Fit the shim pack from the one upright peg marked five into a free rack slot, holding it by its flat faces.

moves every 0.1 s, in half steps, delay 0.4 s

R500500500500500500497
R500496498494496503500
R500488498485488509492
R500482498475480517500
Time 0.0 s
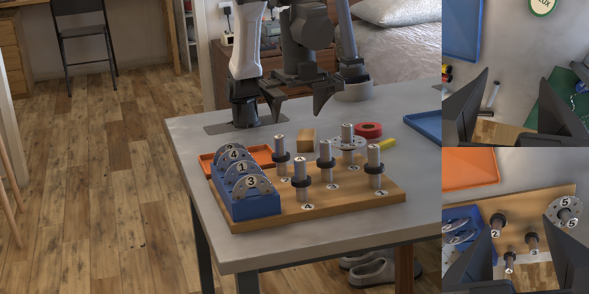C520 R523599545501600501597499524075 L647598578499600500597501523075

R500480500466472523495
R504478501459466528500
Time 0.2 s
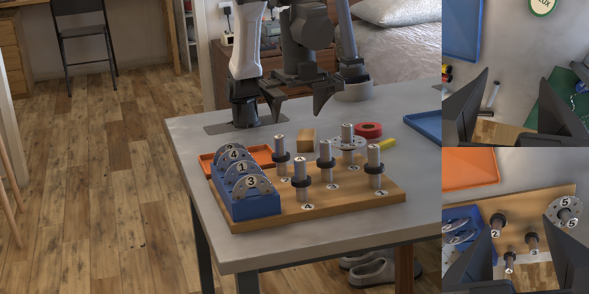C520 R523599545501600501597499524072 L647598578499600500597501523075

R508478500455462531494
R509484496453462533500
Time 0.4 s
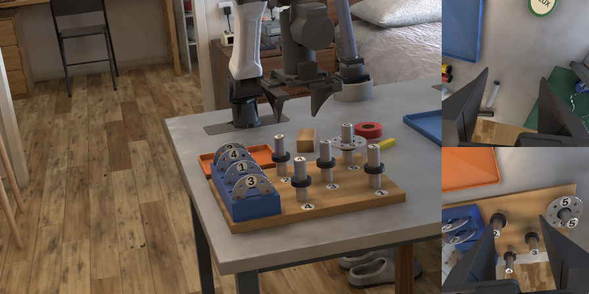C520 R523599545500600501597499525067 L647598578499600500597501523075

R511490496453464533495
R514494497451464534500
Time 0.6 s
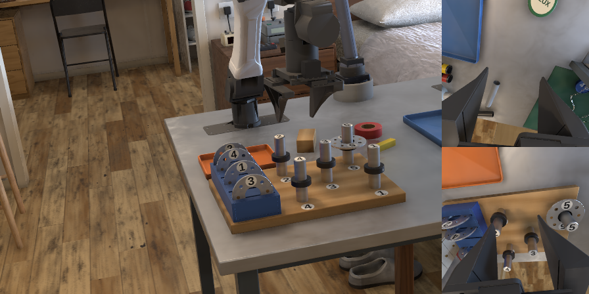C520 R523599546496600496595505530062 L647598578499600500597501523075

R518496499449464534495
R520494498449464534500
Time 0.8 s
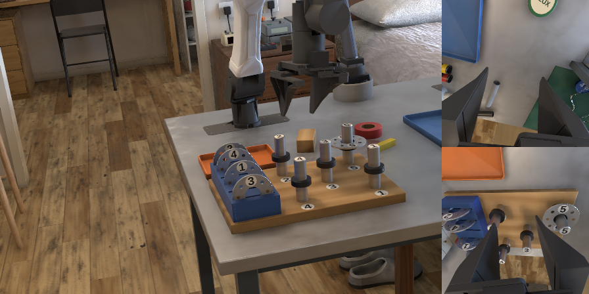C520 R524597547492599487592512537056 L647598578499600500597501523075

R524494497447464534495
R526496497447466534500
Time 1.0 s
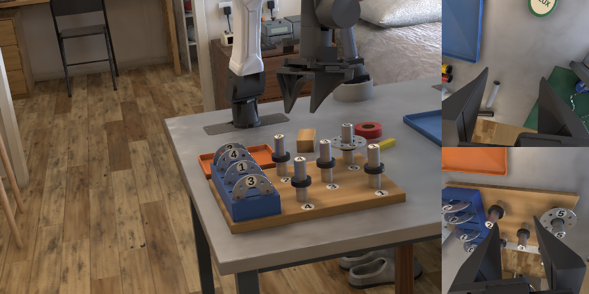C520 R526598549487597479588521543051 L647598578499600500597501523075

R528498499447466532500
R529498501447466532500
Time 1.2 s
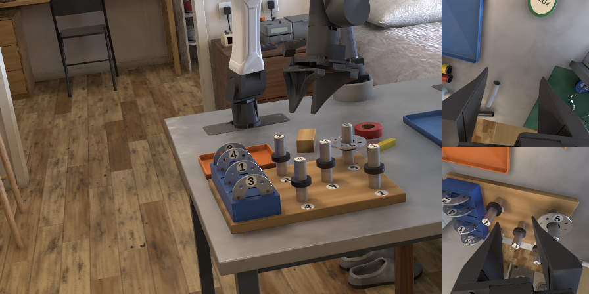C520 R527599550483594470582531548046 L647598578499600500597501523075

R531496500447466532500
R535496500447468532500
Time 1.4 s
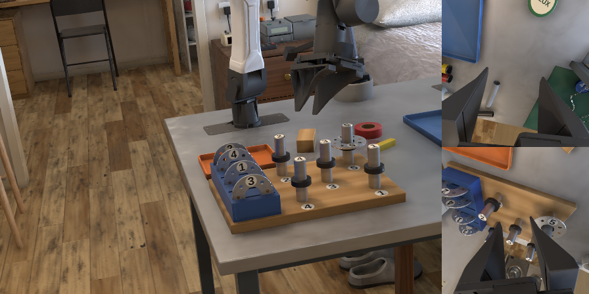C520 R529599551480589460575540552041 L647598578499600500597501523075

R536494499447468530500
R536496499447468530500
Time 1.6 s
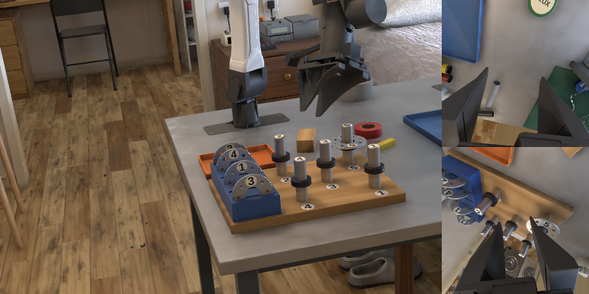C520 R531600553478584451568550554041 L647598578499600500597501523075

R535500500449466532500
R530502498449466532500
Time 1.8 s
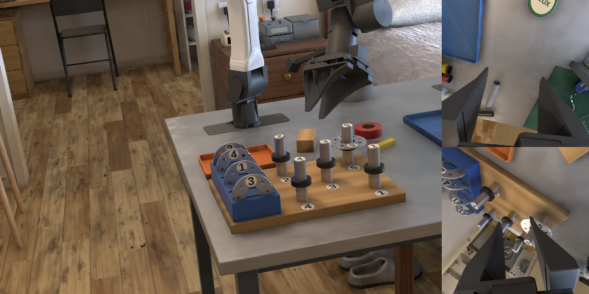C520 R533602554477578442559559555041 L647598578499600500597501523075

R530502498449466534500
R530502496449466532500
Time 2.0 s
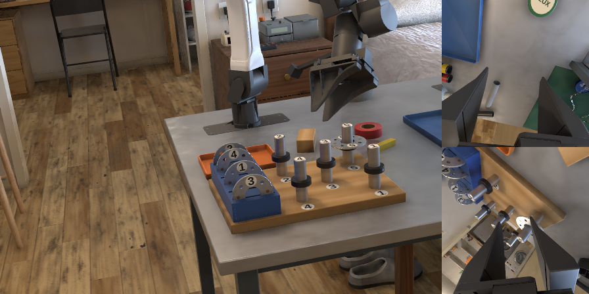C520 R536603555477571434551567554041 L647598578499600500597501523075

R531500494451466532500
R531498490451466532500
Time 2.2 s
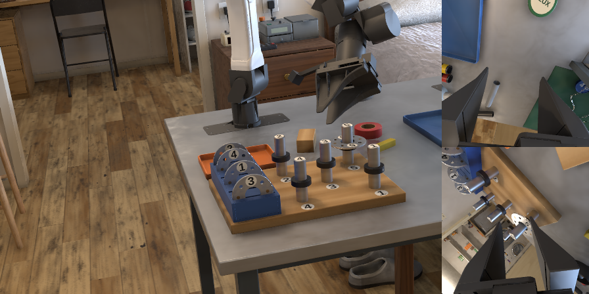C520 R538605557478564426541575552041 L647598578499600500597501523075

R528496489453468529500
R528496487456468527500
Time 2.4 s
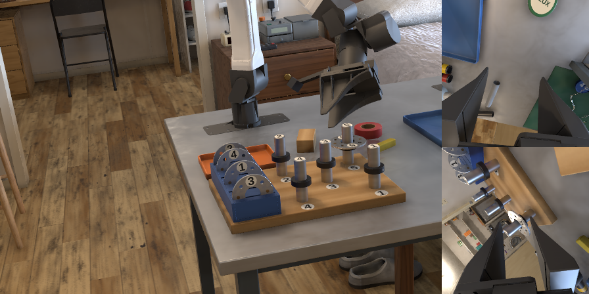C520 R539607558480556419531582548041 L647598578499600500597501523075

R530492486461468520500
R532484484466470515500
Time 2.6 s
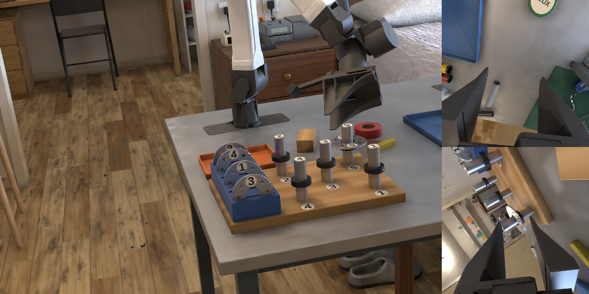C520 R541608558483547413522587543041 L647598578499600500597501523075

R530480484467474510500
R526476487473480507500
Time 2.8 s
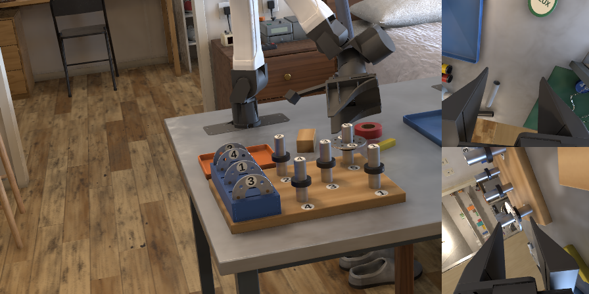C520 R542610558487539409512592538041 L647598578499600500597501523075

R520476490
hold
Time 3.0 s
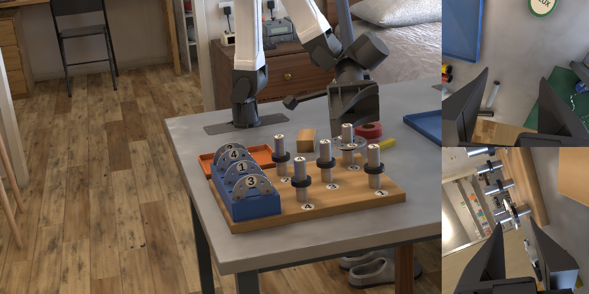C520 R543611558491533406504595532041 L647598578499600500597501523075

R512482498489494498500
hold
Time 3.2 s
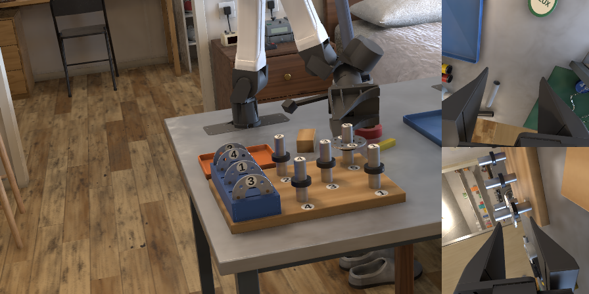C520 R544611557496527404499596527041 L647598578499600500597501523075

R502498502
hold
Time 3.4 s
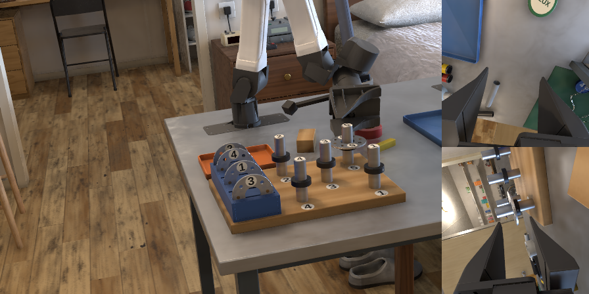C520 R545610556498523403497597523041 L647598578499600500597501523075

R502506491498500502500
R507506474498502500500
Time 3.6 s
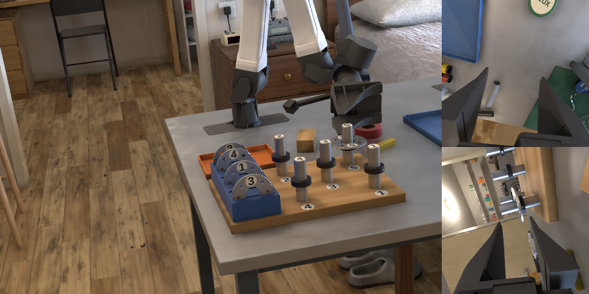C520 R546608555500521402498598521041 L647598578499600500597501523075

R509510460498502498500
R510508447497502496500
